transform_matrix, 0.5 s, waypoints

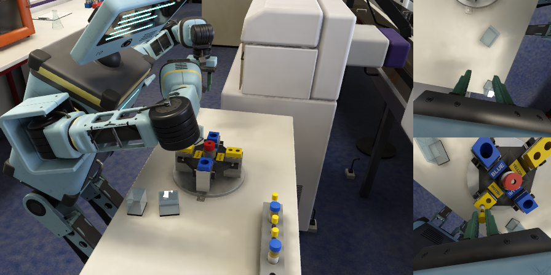R 321 31 162, 0 1 -100, 86 -51 0, 15. L 330 327 196, 0 -1 -100, -100 0 0, 48. Base. Camera 575 -911 727, -15 84 -52, 98 18 1
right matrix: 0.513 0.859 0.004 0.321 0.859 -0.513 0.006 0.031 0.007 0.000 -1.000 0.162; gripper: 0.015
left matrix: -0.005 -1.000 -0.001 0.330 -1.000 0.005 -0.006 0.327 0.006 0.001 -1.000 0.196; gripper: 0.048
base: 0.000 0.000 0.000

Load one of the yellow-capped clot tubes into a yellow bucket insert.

right matrix: 0.510 0.860 0.000 0.320 0.860 -0.510 -0.003 0.032 -0.003 0.001 -1.000 0.132; gripper: 0.009
left matrix: 0.005 -1.000 -0.001 0.330 -1.000 -0.005 0.005 0.327 -0.005 0.001 -1.000 0.196
